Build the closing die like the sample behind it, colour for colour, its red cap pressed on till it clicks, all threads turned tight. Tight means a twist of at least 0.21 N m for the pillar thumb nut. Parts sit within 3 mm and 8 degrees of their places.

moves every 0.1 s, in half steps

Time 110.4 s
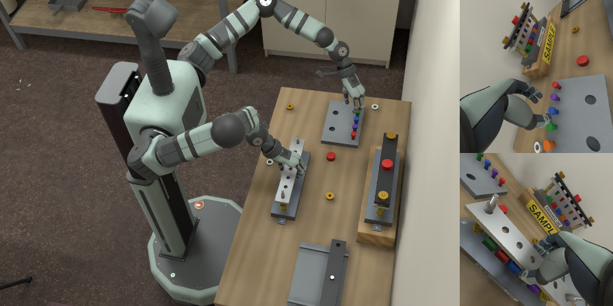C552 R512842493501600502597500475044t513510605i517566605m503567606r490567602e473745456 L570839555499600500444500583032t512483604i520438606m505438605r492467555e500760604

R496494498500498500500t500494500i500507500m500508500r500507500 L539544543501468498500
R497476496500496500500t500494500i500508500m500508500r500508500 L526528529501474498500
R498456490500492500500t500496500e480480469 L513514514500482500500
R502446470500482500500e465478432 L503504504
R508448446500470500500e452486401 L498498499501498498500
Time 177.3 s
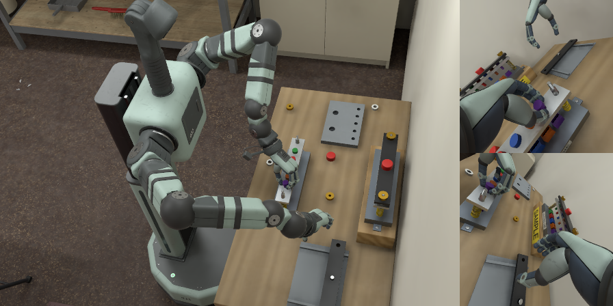C552 R526826428500600500571500571058t513504605i517574605m503575606r490575602e443756406 L507838476494596474415509552013t513474604i520449604m505448604r492466553e500747550

Li500502500
Lt500499500r500500498
Li500501500
hold
Lr500500501
Lt500500499i500499500
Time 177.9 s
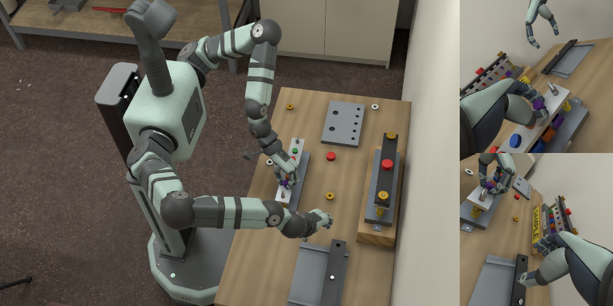C552 R526826428500600500571500571058t513504605i517574605m503575606r490575602e443756406 L507838476494596474415509552012t513473604i520449605m505448604r492465551e500747550

Lt500501500m500499500
Li500498500m500498500
Lt500502500
Lt500506500i500494500m500494500r500500501
Lt500510501i500490500m500491501r500501502
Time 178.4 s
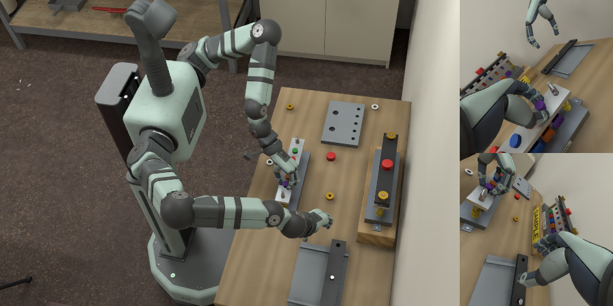C552 R526826428500600500571500571058t513504605i517574605m503575606r490575602e443756406 L507838476494596474415509552020t513477603i520445605m505444604r492465552e500747550

Li500490500m500491501r500501503
hold
Lt500505500r500500502
hold
L498496504t500502500m500499500
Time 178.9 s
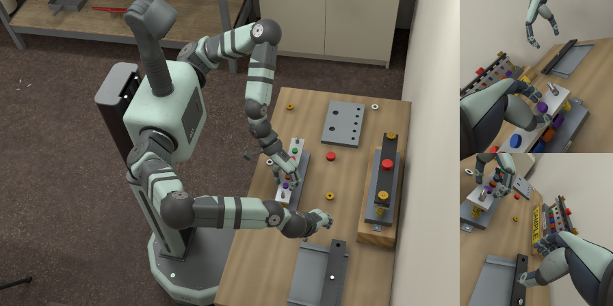C552 R526826428500600500571500571058t513504605i517574605m503575606r490575602e443756406 L507838476494596474415509552036t513485604i520437605m505437605r492466555e500747550

L499480506500496500500
L503462511500490500500
L523460530503482499500t500499500
L543470552505472498500
L557486568507468499500
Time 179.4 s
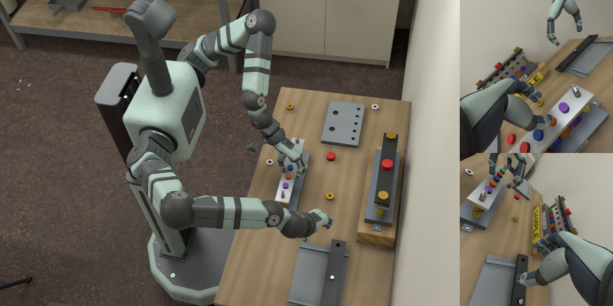C552 R526826428500600500571500571058t513504605i517574605m503575606r490575602e443756406 L514830484499597476407508537036t513485604i520437605m505436605r492466555e497740554

L563498573507470499500
L566504577506472501500
L566510577506474501500e516512542
L566512577504474500500e517518540
L564514576504474500500e515516537
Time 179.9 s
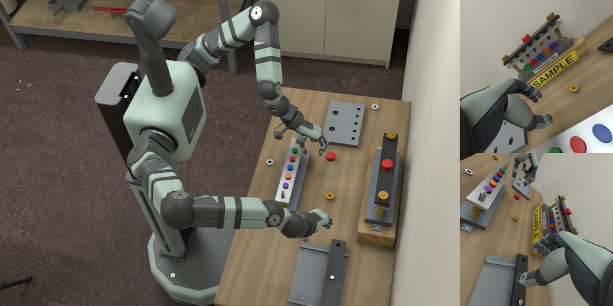C552 R526826428500600500571500571058t513504605i517574605m503575606r490575602e443756406 L533833505504598481401506512036t513485604i520437605m505436605r492466555e499741565

L564514576506476501500e512516533
L564516576506476501500e513518531
L564518576504476500500e512522529
L564518576504476500500e512522524
L564518576506476501500e514524521
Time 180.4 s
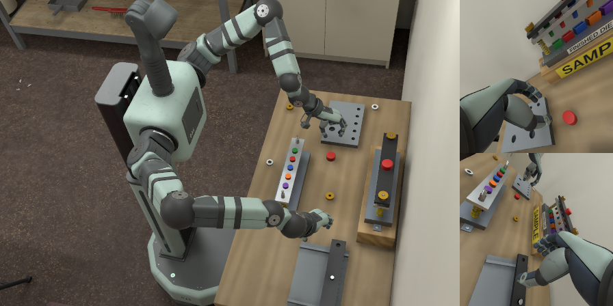C552 R526826428500600500571500571058t513504605i517574605m503575606r490575602e442756406 L551838525506599488401504489036t513485604i520437605m505436605r492466555e502746574

L563518573506476501500
L563520573504476502500
L565520574504474502500
L564522576505474503500
L563522573504476502500
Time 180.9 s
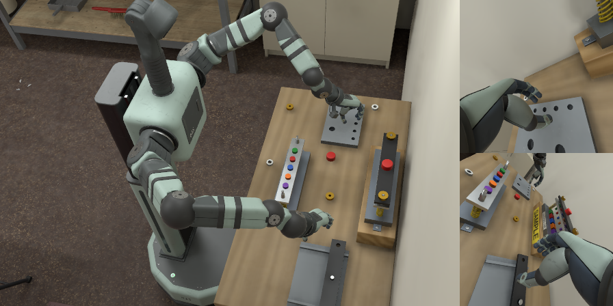C552 R526826428500600500571500571058t513504605i517574605m503575606r490575602e443756406 L570844546505600493406503466036t513485604i520437605m505436605r492466555e506752577

L563522573504476502500
L563522573505474503500
L563522573505474503500
L562522572504472502500
L559522569503470504500
